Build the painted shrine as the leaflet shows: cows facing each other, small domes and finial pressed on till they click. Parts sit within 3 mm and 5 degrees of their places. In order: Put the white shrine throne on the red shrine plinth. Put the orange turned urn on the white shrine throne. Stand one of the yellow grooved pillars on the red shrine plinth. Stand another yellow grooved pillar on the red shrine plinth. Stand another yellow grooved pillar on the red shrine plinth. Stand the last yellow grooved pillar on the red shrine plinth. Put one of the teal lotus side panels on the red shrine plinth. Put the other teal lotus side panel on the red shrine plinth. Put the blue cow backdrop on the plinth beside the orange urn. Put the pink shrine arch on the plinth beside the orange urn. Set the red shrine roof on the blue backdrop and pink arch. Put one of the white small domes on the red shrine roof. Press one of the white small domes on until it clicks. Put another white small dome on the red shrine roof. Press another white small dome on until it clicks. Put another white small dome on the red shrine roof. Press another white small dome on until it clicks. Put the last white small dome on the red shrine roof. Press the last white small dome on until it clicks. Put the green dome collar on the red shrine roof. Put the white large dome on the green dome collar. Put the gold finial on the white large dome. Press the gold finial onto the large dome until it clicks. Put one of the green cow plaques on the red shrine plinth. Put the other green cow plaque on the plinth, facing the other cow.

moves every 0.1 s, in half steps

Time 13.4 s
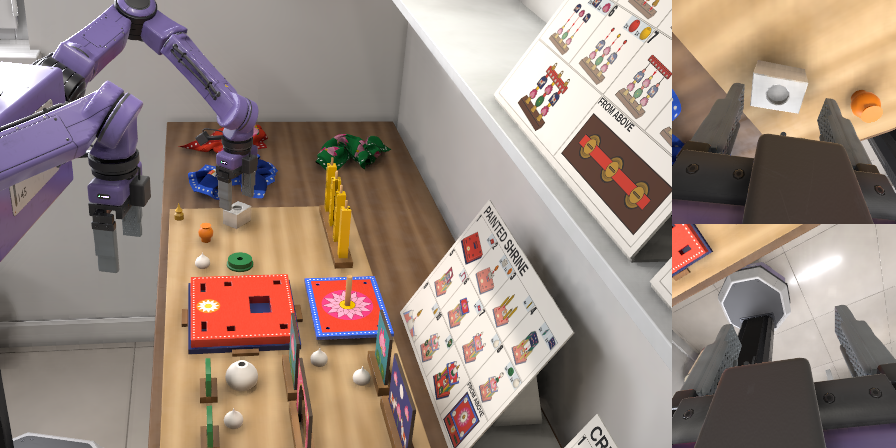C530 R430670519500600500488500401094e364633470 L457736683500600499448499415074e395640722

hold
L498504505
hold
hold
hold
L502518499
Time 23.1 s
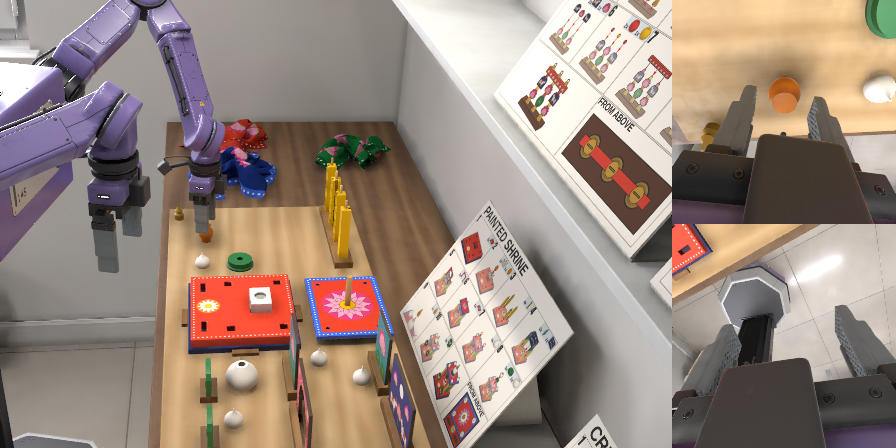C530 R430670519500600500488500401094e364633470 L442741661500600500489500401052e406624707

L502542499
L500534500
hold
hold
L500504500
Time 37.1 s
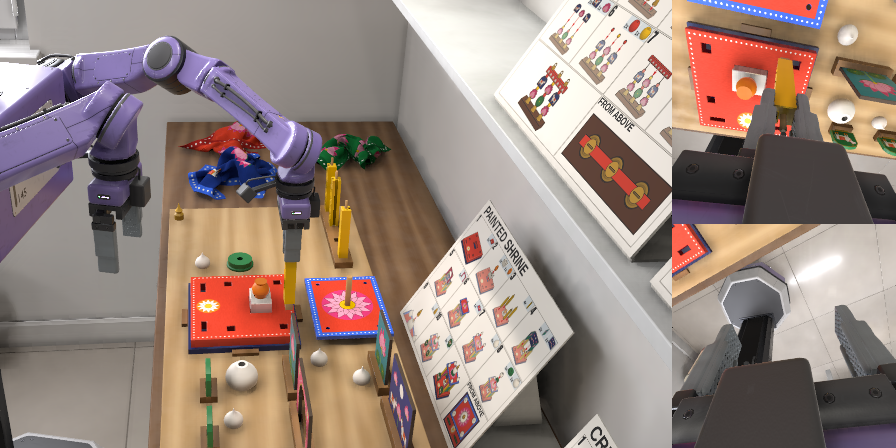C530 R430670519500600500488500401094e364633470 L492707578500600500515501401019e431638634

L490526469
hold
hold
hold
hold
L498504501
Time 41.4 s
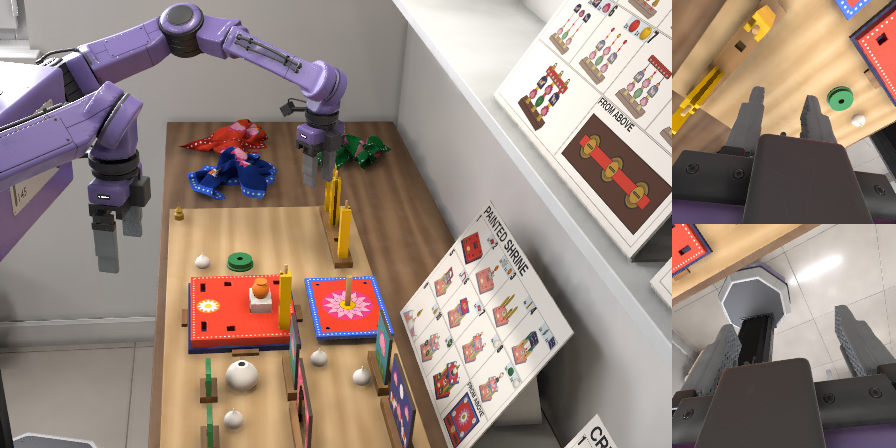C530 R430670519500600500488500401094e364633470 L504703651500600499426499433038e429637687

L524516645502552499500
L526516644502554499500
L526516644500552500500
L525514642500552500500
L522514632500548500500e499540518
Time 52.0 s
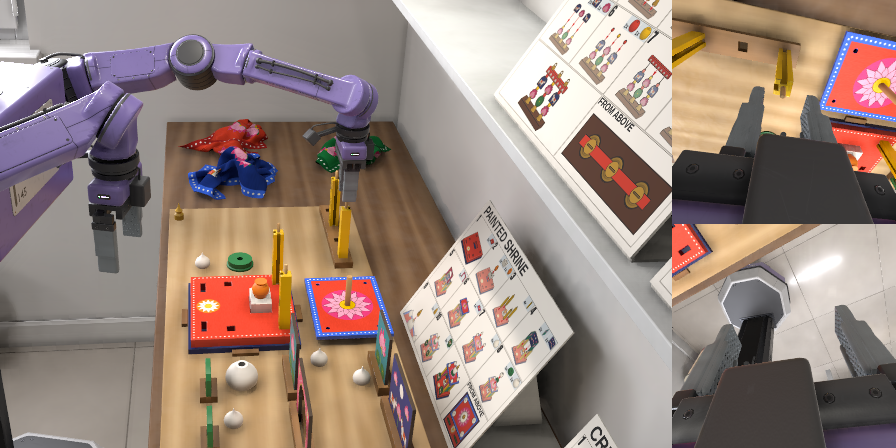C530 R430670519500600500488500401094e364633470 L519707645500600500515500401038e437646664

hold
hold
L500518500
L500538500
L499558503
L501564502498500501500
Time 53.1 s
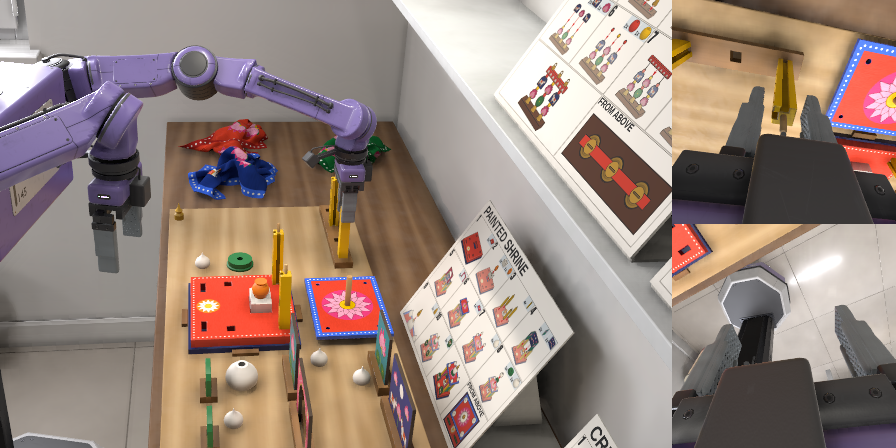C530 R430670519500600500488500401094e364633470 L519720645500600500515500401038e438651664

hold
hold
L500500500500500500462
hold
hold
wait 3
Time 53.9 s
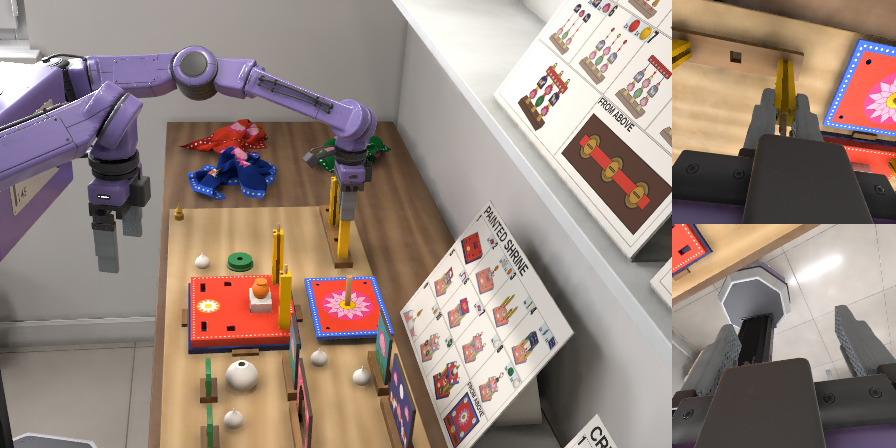C530 R430670519500600500488500401094e364633470 L519720645500600500515500401019e438651664

L500476500
L500452500e495484509
L500424500
L498408501
L498400501
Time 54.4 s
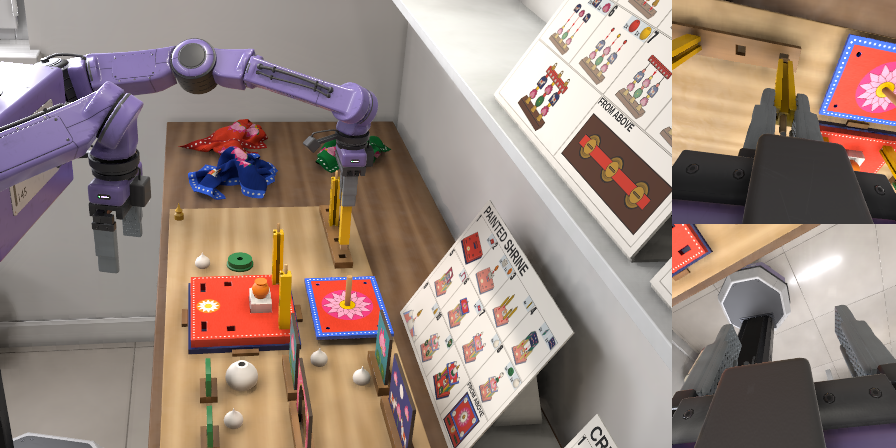C530 R430670519500600500488500401094e364633470 L519710645500600500515500401019e438648664

L498398501
L499398498
L499398498
L494396492
L485398481
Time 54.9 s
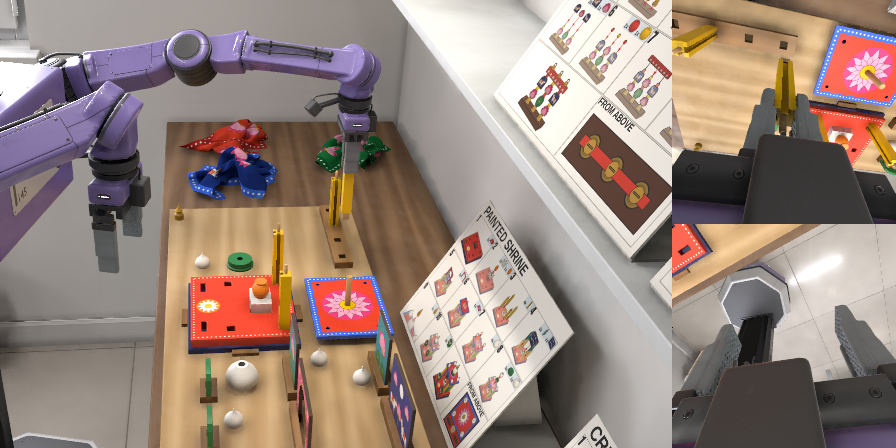C530 R430670519500600500488500401094e364633470 L519692645500600499515500401019e437642661

L468410458
L450426433
L430452409
L418472392e466428522
L412488382e469438514
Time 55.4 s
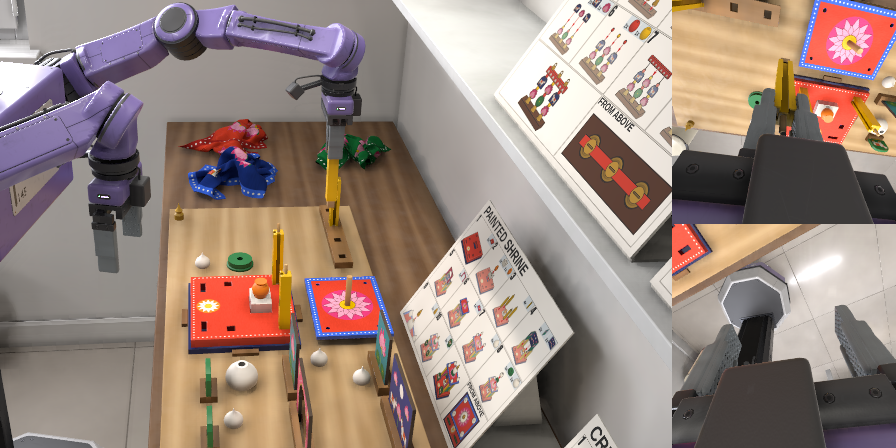C530 R430670519500600500488500401094e364633470 L510679632500600500515500401019e432629662

L409498376e471450500
L409500376e474454486
L408502375e477460473
L408502375e477466464
L407504373e480470456
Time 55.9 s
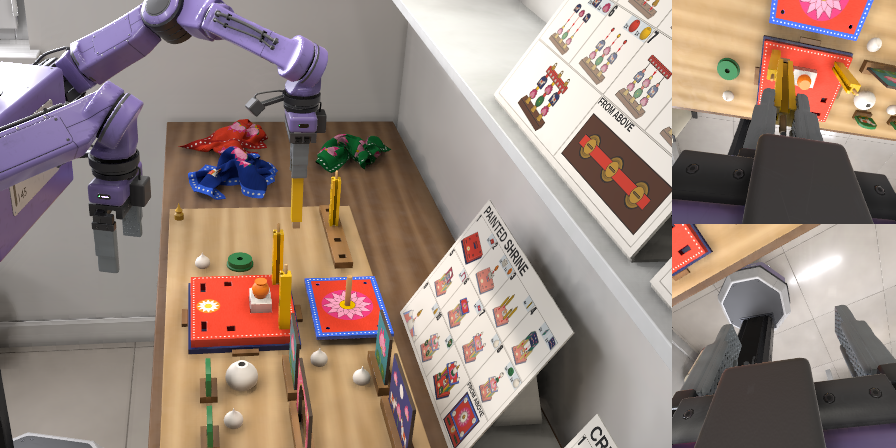C530 R430670519500600500488500401094e364633470 L492678606500600500515500401019e427620660

L408504375e480474450
L408502375e481478443
L409506376e480482437
L410514378e480490432
L416536387e486498434
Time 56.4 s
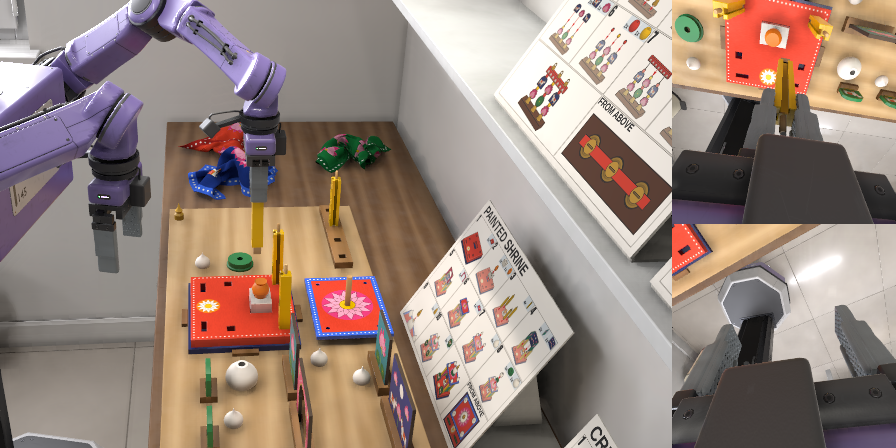C530 R430670519500600500488500401094e364633470 L475680582500600500515500401019e423616649

L426564400e494510437
L447598427e505522452
L466622454e517534466
L484630479e523540479
L494622492e524542485
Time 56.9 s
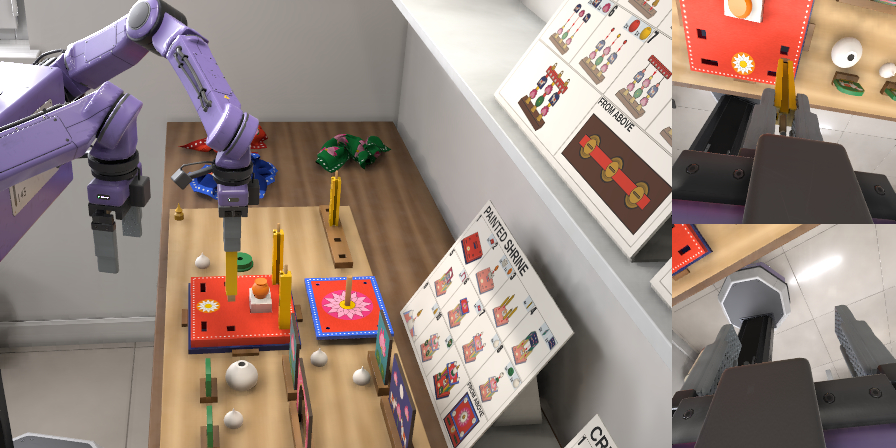C530 R430670519500600500488500401094e364633470 L466699570500600500515500401019e424620639

L498598501e519534489
L500572500e514528492
L499542503e509516496
L500522500
hold
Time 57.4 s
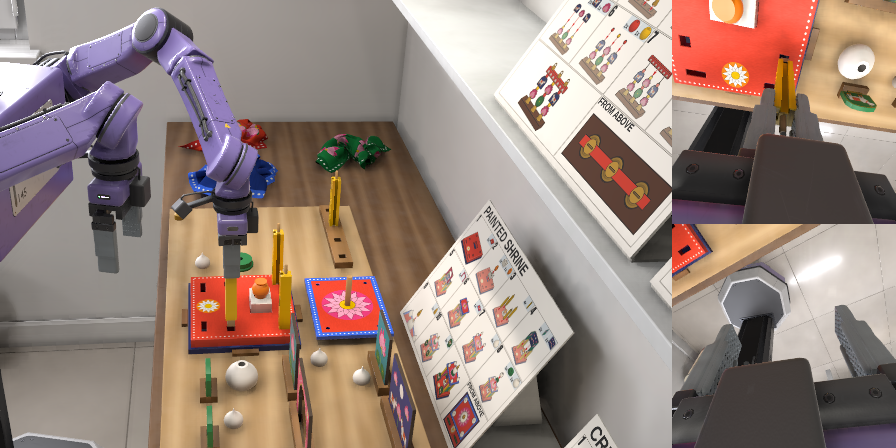C530 R430670519500600500488500401094e364633470 L466711570500600500515500401019e426625638

hold
hold
hold
L499504503
L499512503502500499500
L499520503
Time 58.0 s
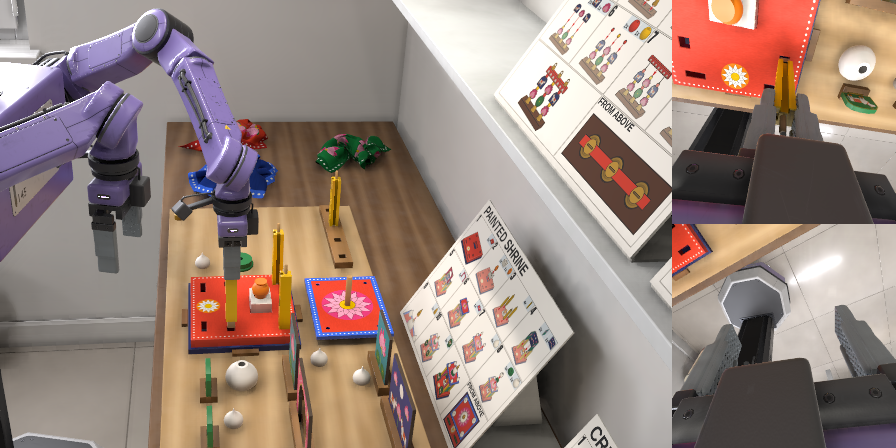C530 R430670519500600500488500401094e364633470 L466712570500600500515500401019e427626638

L499524503
L500528500
L498530501
L500524500
hold
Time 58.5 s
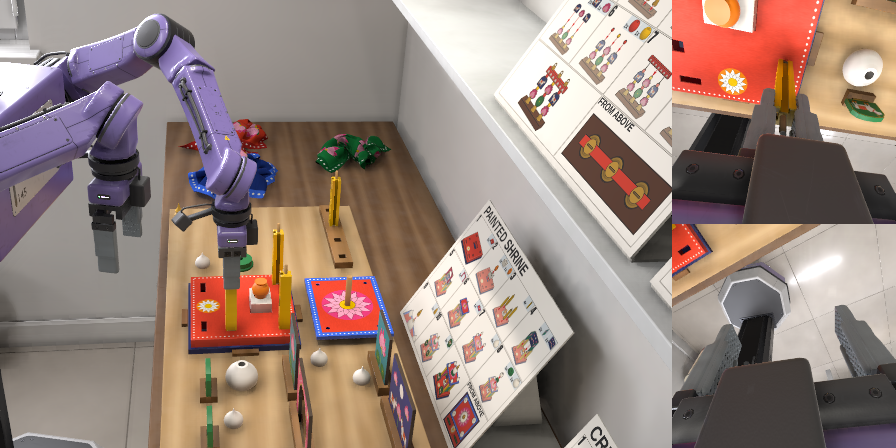C530 R430670519500600500488500401094e364633470 L466717570500600500515500401019e427628637

hold
hold
L498500501500500500513
hold
hold
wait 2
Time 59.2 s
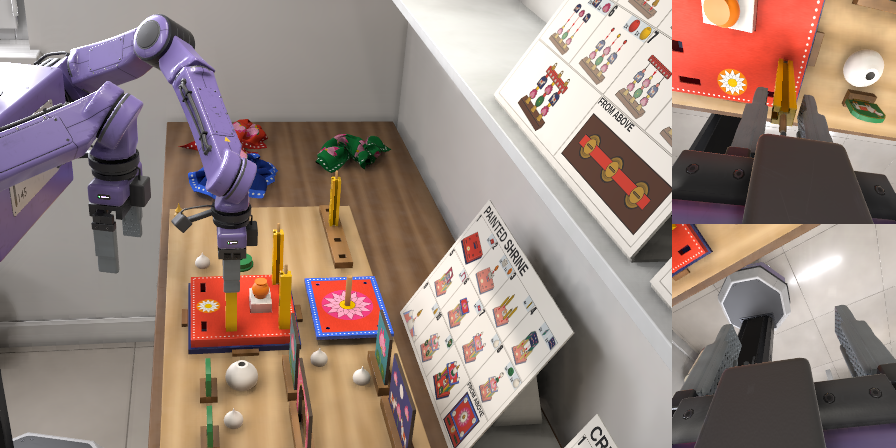C530 R430670519500600500488500401094e364633470 L466717570500600500515500401032e427628636

hold
L501476502500500500506
L501448502
L505410506500504500500e488466521
L507388516500508500500e486460533
L522394549500520500500
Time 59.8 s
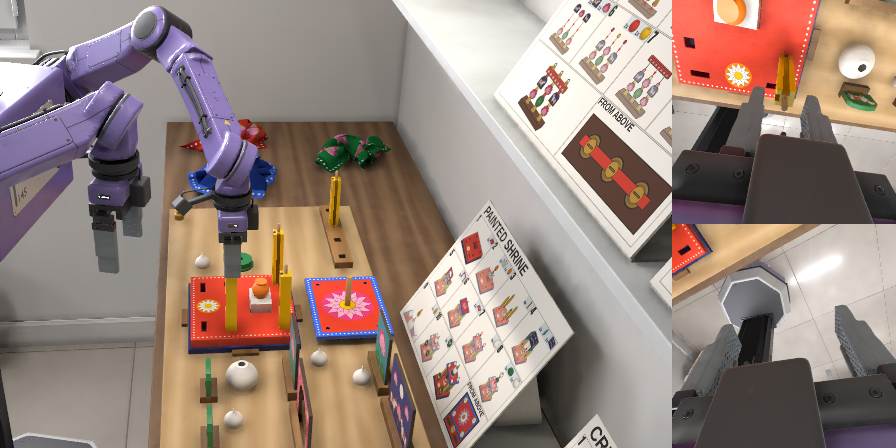C530 R430670519500600500488500401094e364633470 L466707571500600500513500401038e426624639

L534420581500532500500
L548456610500544500500
L555484622500550500500e517504602
L558504628501552502500e520518603
L558512628501552502500e519528601
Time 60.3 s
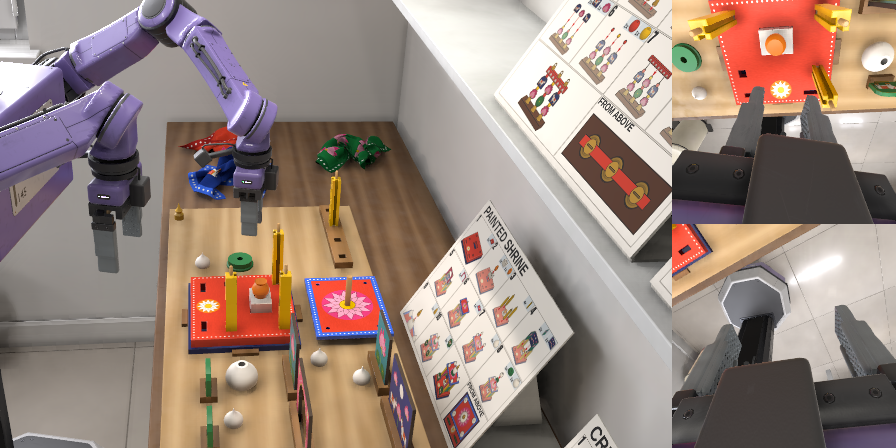C530 R430670519500600500488500401094e364633470 L475697590501600500487500401038e427621656

L556516628501552502500e513530597
L556516628502552499500e509532593
L556516628502552499500e505534588
L558514628502552499500e502536582
L558516628500552500500e500538577
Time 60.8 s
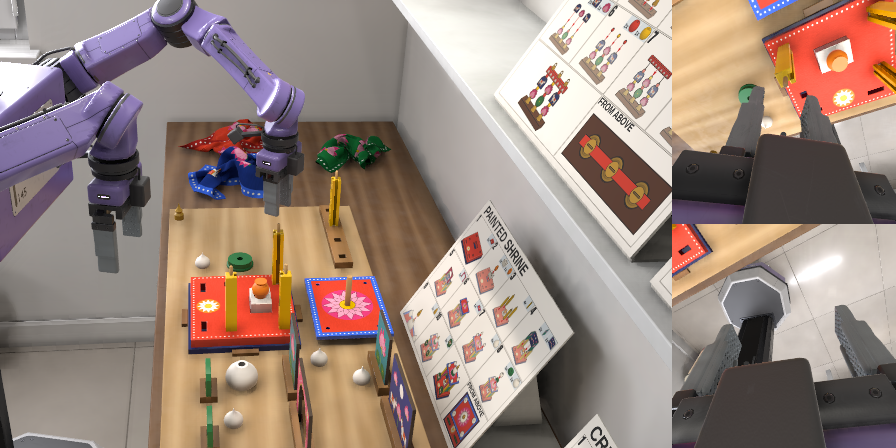C530 R430670519500600500488500401094e364633470 L485700614500600500454500411038e429627674

L558514628500554500500e498540573
L556516628500554500500e497542567
L556514628502554499500e496542559
L556516628502552499500e497544552
L558516629502552499500
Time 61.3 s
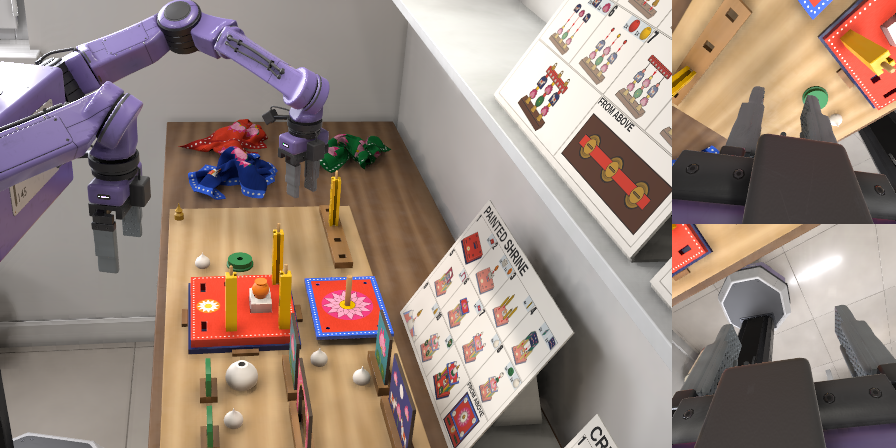C530 R430670519500600500488500401094e364633470 L496703639500600500426500433038e428635687

L558516628500552500500
L557516630500552500500
L556514628500552500500
L555514627502552499500
L551514617502548499500e510542502
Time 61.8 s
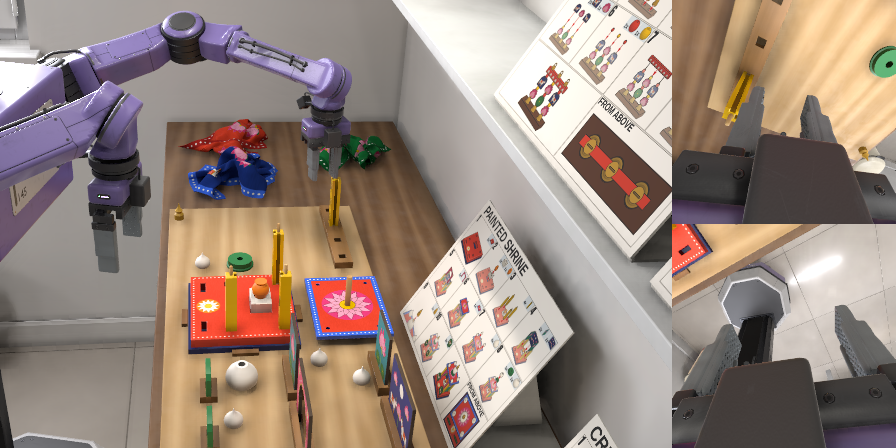C530 R430670519500600500488500401094e364633470 L507706663499600499407499462038e428643692

L546512602502544499500
L536510580502534499500
L526508558501524497500
L516504535501514497500
hold
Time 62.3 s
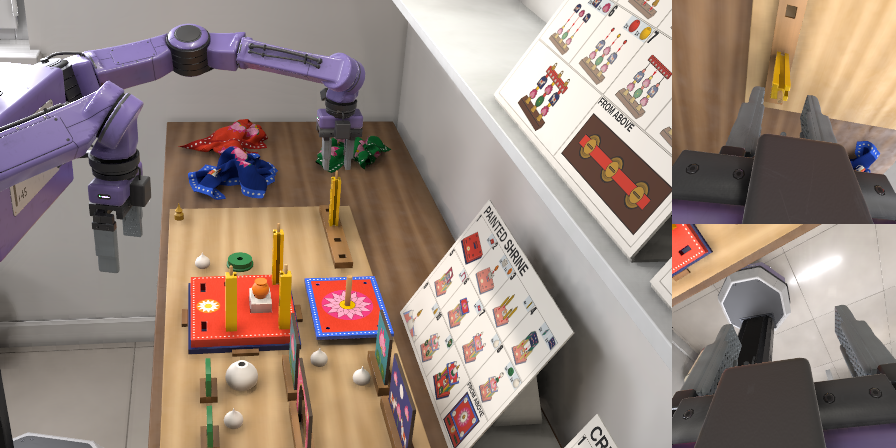C530 R430670519500600500488500401094e364633470 L514708679500600500401500484038e431648691

hold
L501500502500502500500
hold
hold
hold
L500518500
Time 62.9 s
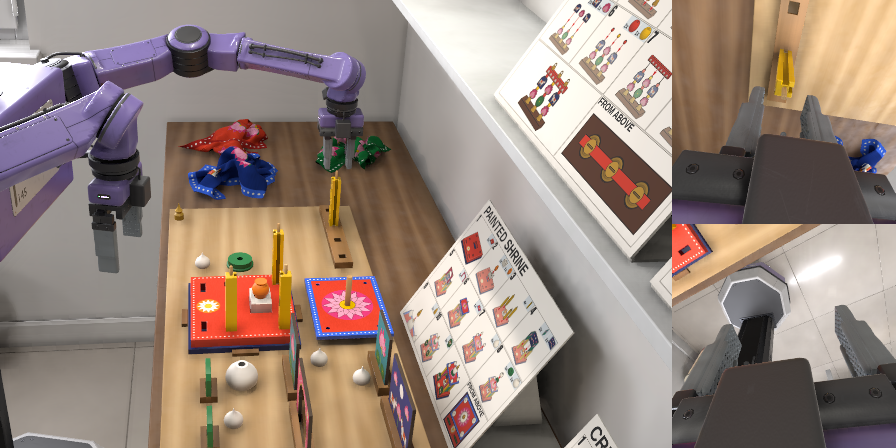C530 R430670519500600500488500401094e364633470 L514708680500600500401500486038e431649690

L500538500
L500556500
L500562500
L500556500
L500544500
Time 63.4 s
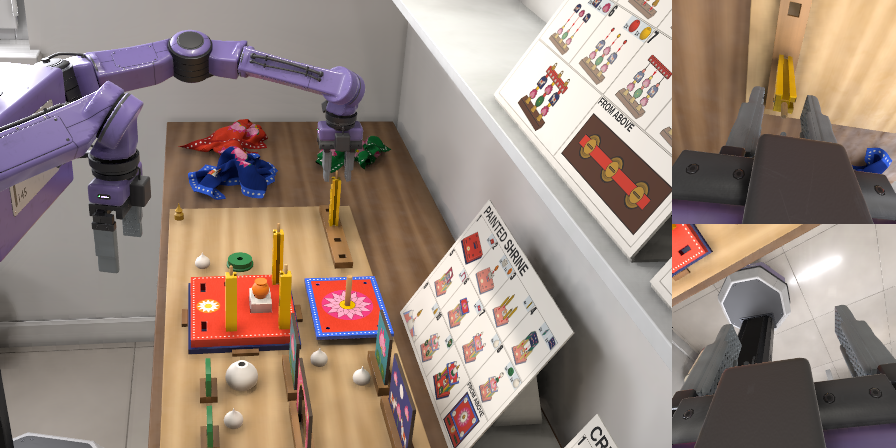C530 R430670519500600500488500401094e364633470 L514717680500600500401500485038e431652690

L500528500
hold
hold
hold
hold
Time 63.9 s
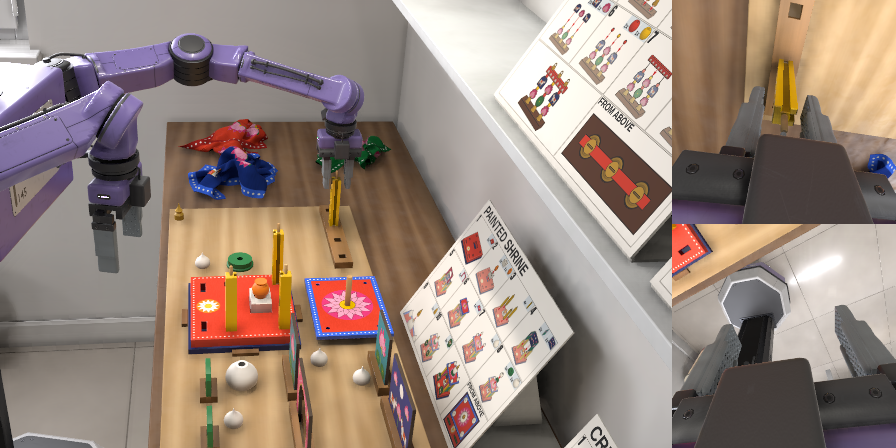C530 R430670519500600500488500401094e364633470 L514720680500600500401500485038e432653690

L498500501500500500462
hold
hold
hold
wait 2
L500476500
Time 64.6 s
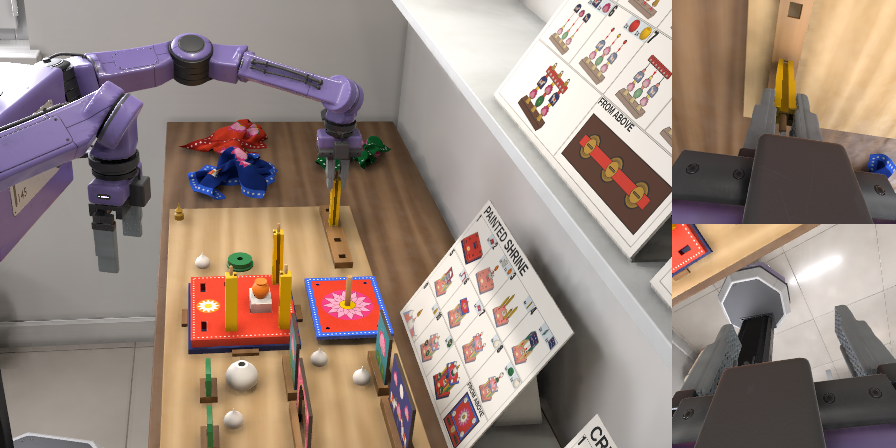C530 R430670519500600500488500401094e364633470 L514720680500600500401500485019e431653690

L499452498
L494424492500496500500
L487414482500488500500e487462510
L472424462500476500500e481462522
L457444443500464500500
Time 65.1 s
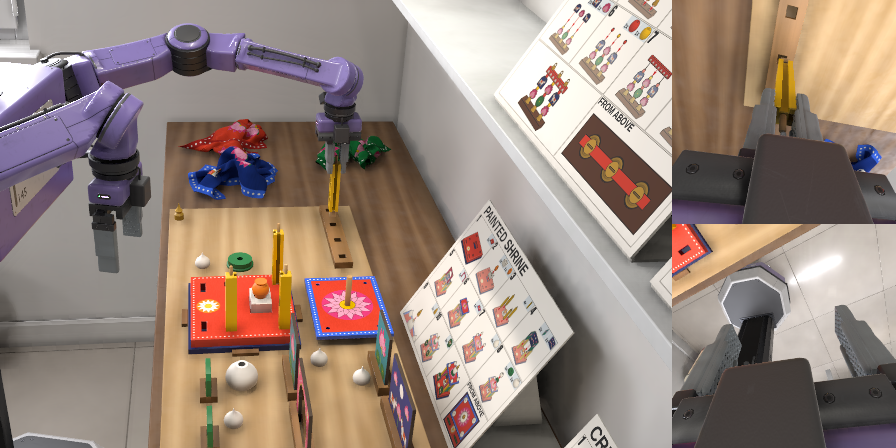C530 R430670519500600500488500401094e364633470 L513708677500600500402500481019e430648692

L444470429501456502500
L438486421501450502500
L436498417499448503500
L435502415498446501500
L435504415498448501500
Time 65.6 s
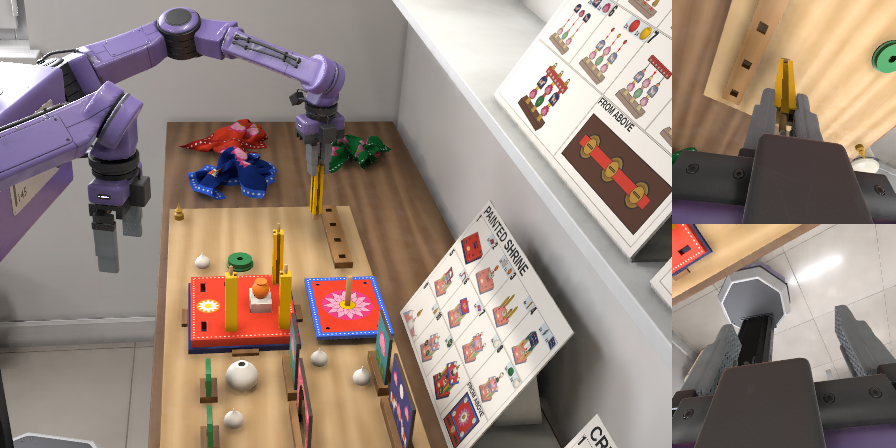C530 R430670519500600500488500401094e364633470 L502705663500600500413501451019e425641696

L435506415498448501500e488474503
L436506417498448501500
L436504417498446501500
L436504417501448502500
L436504417501448502500
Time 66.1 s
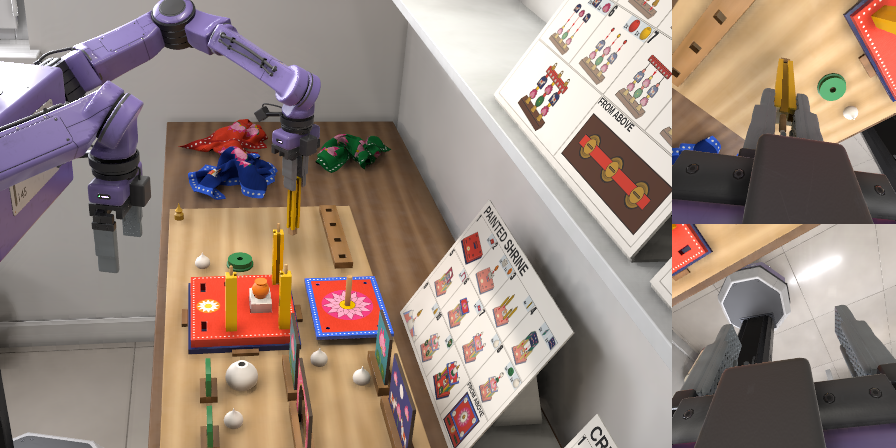C530 R430670519500600500488500401094e364633470 L491706648501600500432500426019e423635696

L436504417501448502500e499468474
L436504417498448501500e499470474
L436504417498448501500e499468470
L436504417498448501500e501466462
L436504417500448500500e500462456
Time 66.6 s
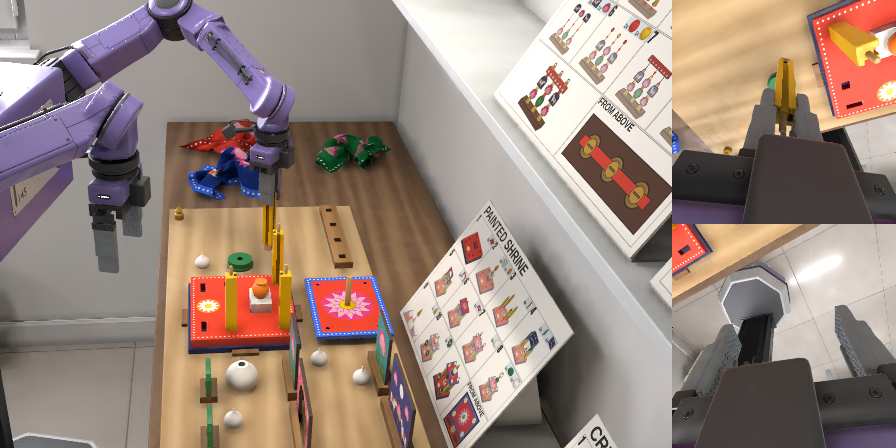C530 R430670519500600500488500401094e364633470 L478706631500600500464500407019e423628690

L436504417500448500500e500462452
L436504417500448500500e500462447
L437504419500448500500e499464444
L441508423498450501500
L447512432498456501500
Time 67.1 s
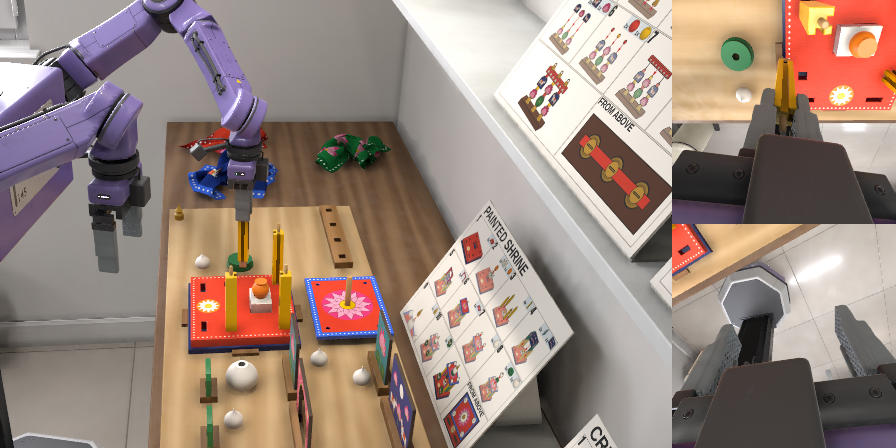C530 R430670519500600500488500401094e364633470 L466707615500600501498501400019e423621680

L461516447498466501500
L473520464500476500500
L485516481
hold
L497504497
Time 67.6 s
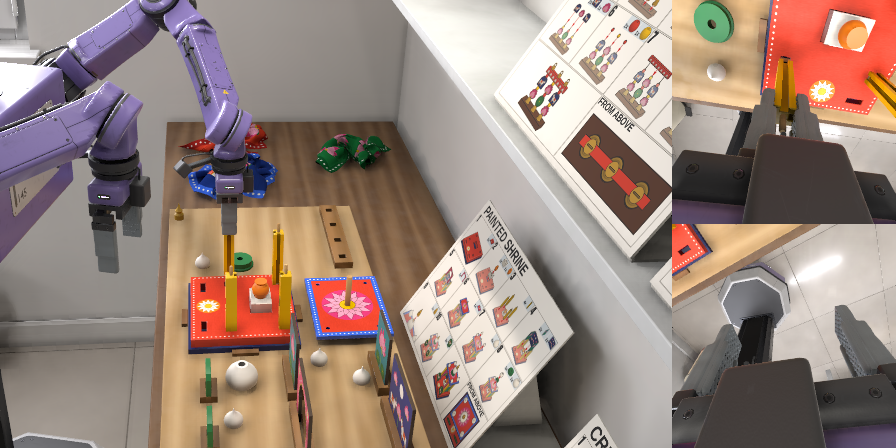C530 R430670519500600500488500401094e364633470 L461710607500600501515500401019e423618673

hold
hold
L497504499
L497510499
L497514499
L498516501
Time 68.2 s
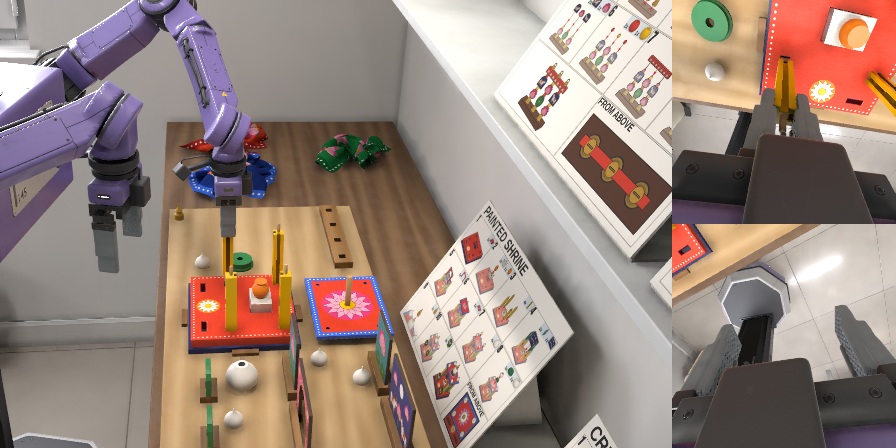C530 R430670519500600500488500401094e364633470 L460712607500600500515500401019e424619672

L500520500
L500524500
L500526500e512514501
L500524500e512514501
L500516500e508510503
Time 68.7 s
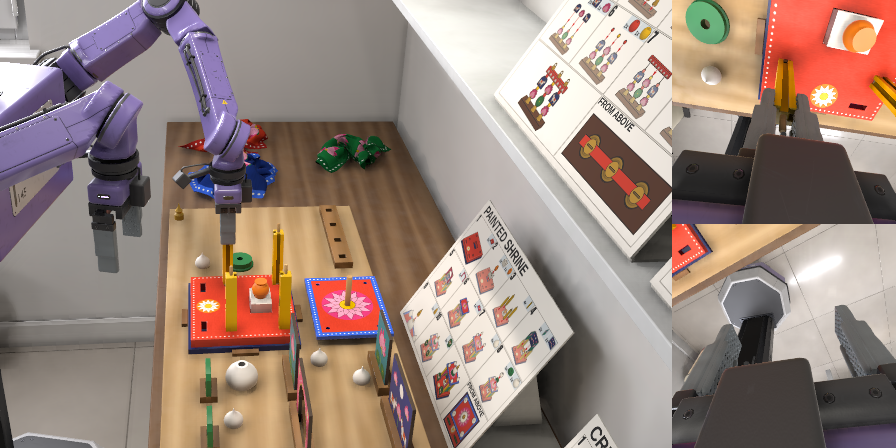C530 R430670519500600500488500401094e364633470 L460716607500600500515500401019e425620672

Le503506503
hold
hold
L500502500
L500502500498500501500
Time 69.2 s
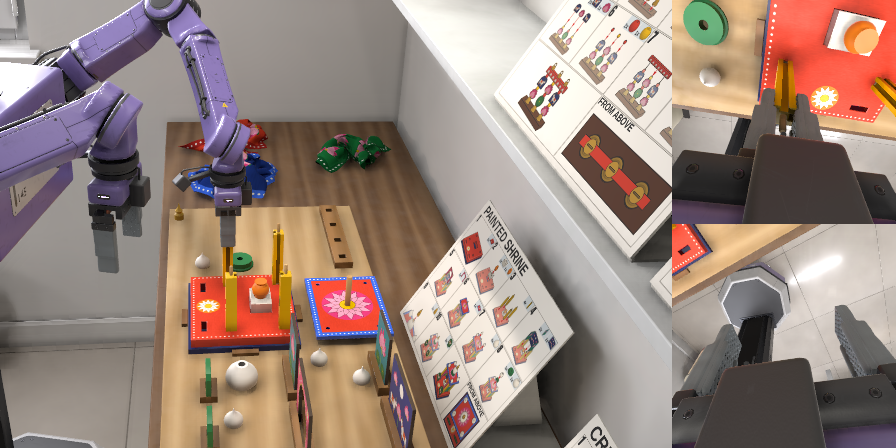C530 R430670519500600500488500401094e364633470 L460717607500600500515500401019e426621672

hold
hold
L500502500500500500513
hold
hold
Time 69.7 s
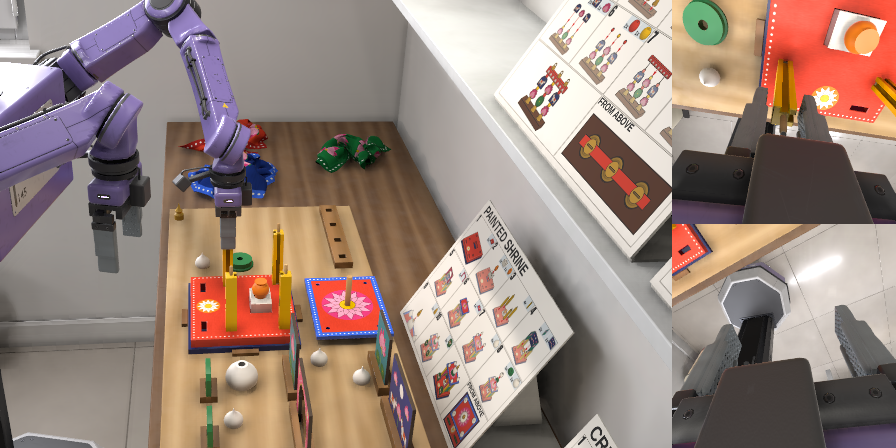C530 R430670519500600500488500401094e364633470 L460717607500600500515500401032e426621672

hold
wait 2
R513510505500508500460 L500478500
R531522510500518500460 L501454502
R553538520500530500460 L500422509500502500500
R569548526500540500463 L499402522500506500500
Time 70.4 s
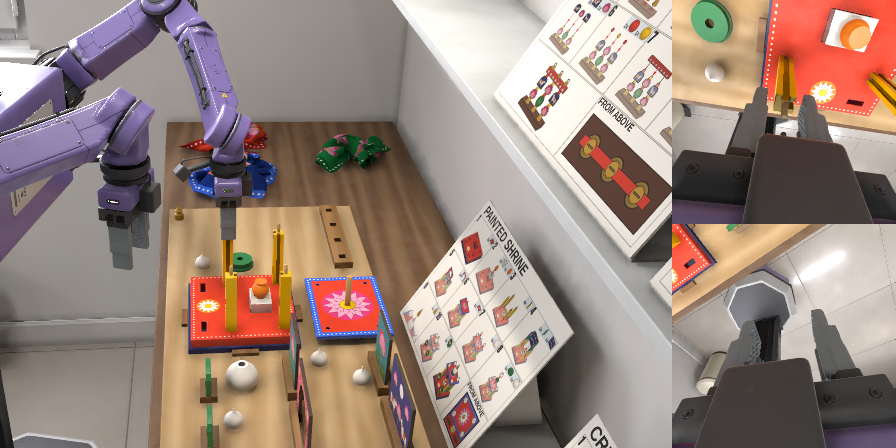C530 R435674520500600500479500402037e367632471 L460710608500600500514500401032e424619673

R582556531500546500500 L496396550500514500500e454470564
R587560533499550498500 L496404579500520500500e450482588
R590562534499550498500 L495420605500526500500e447498607
R591564536501552497500 L495434621501530502500e443508611
R593564535501552497500 L495444630501532502500e440518610
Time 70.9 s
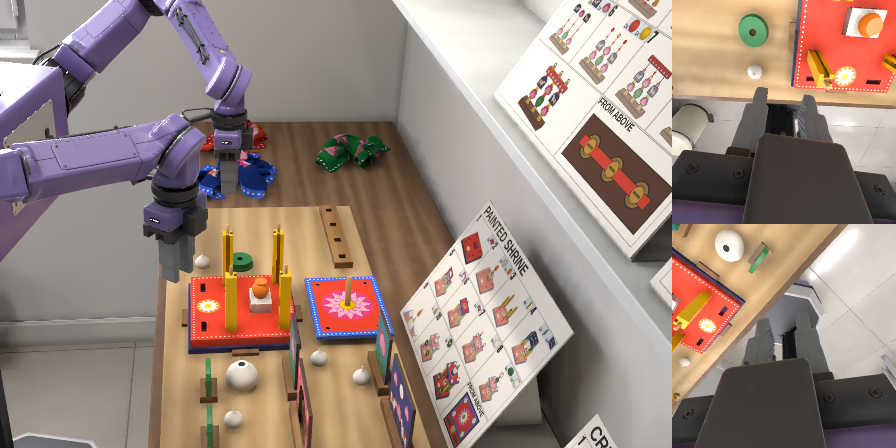C530 R451685527499600500449499414024e381627479 L460693624501600499500499400032e414616689

R592564533501552497500 L494448632501532502500e437528608
R592564533501552497500 L493450630501532502500e436534601
R592564533501552497500 L492452629503532501500e437540594
R592564533499552498500 L494456619503530501500
R592564533499552498500e580522565 L494464604503526501500
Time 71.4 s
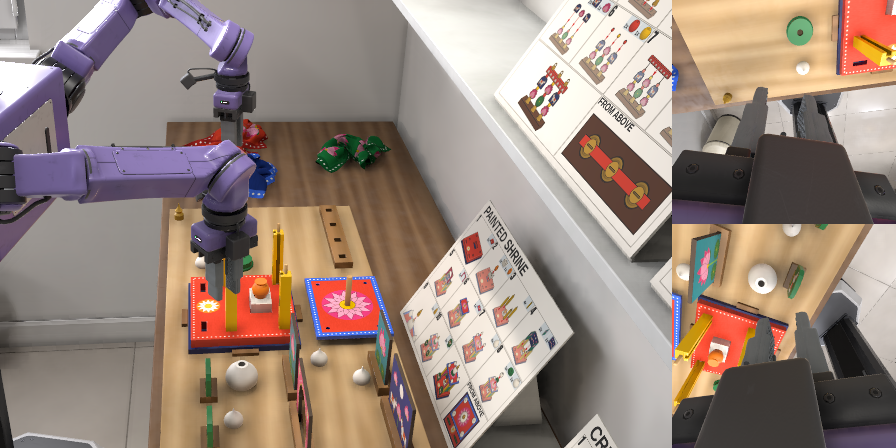C530 R469697533499600500423499437024e397627490 L458684648501600499479499402032e402622708

R592566533499552498500e577528568 L497472580503520501500
R592566533501552497500e573536570 L498480558503516501500
R592564533501552497500e571540575 L499488536
R590562534501550497500e568548577
R582558531498546496500
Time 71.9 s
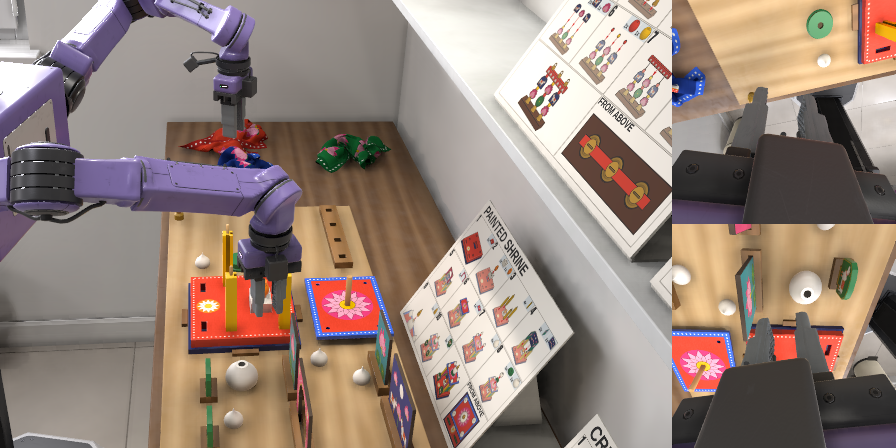C530 R486709540499600500406499466024e411633504 L458681657501600500471500404032e396627715

R574552528499542498500
R558540522499534498500
R542528516501524497500
R525516511501514497500
R513508505
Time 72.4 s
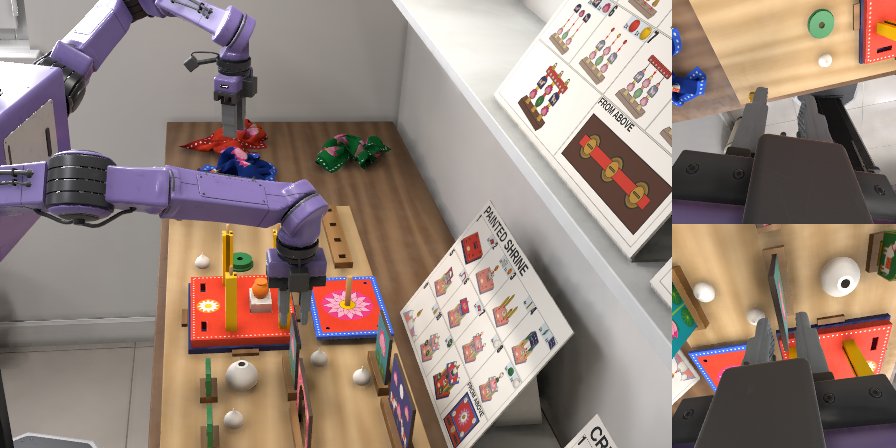C530 R496716543499600500401499484024e419641516 L458681658500600500471500404032e396627715

hold
hold
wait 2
R501520497
R503538497499502498500
R503548497
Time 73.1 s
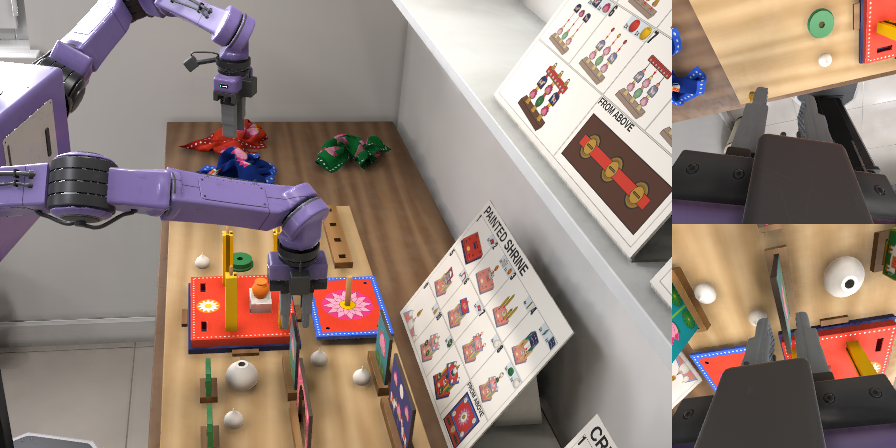C530 R496719543500600500401500485024e419643516 L458681658500600500471500404032e396627715

R504544498
R502530499
hold
R500506500
hold
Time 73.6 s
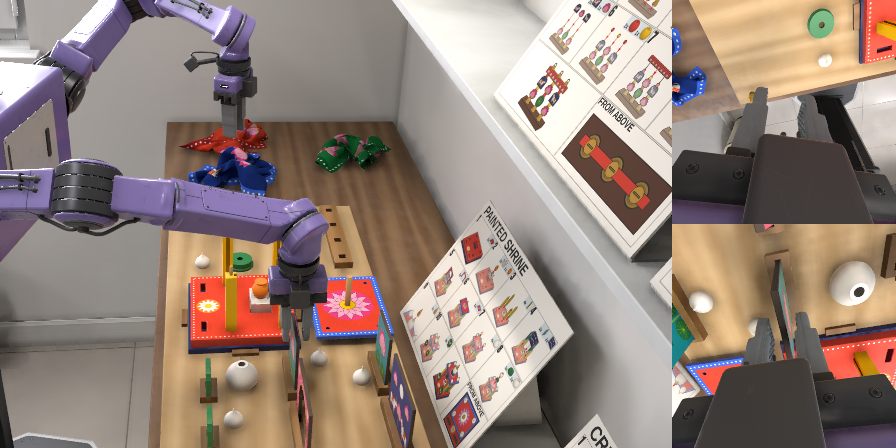C530 R497724543500600500401500485024e420645517 L458681658500600500471500404032e396627715

hold
hold
R500500500500500500476
hold
hold
hold
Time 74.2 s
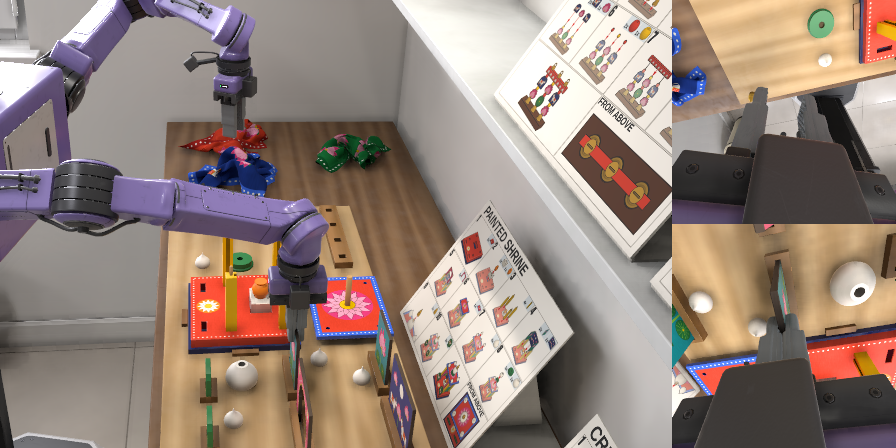C530 R497724543500600500401500485005e420645517 L458681658500600500471500404032e396627715

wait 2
R500476500
R500450500e492480493
R500422500
R500406500
R499400498
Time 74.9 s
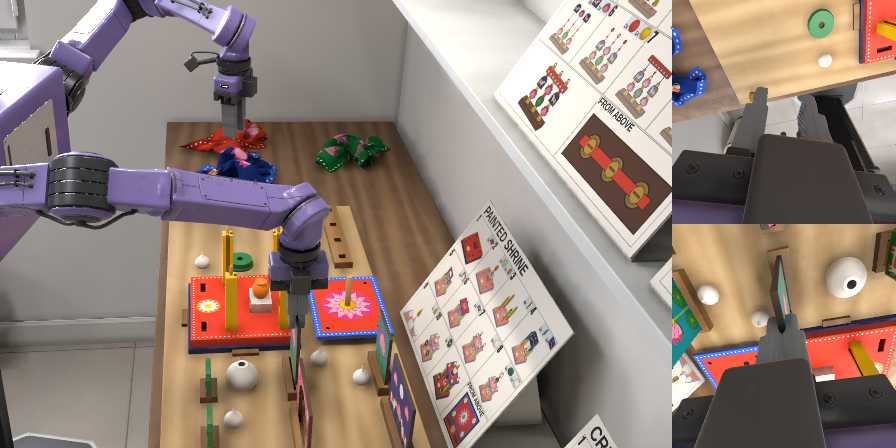C530 R497716543501600500401501485005e419641516 L458681658500600500471500404032e396626715

R499396498
R500396500
R498396501e488468508
R496394506501496502500
R493394514500490500500
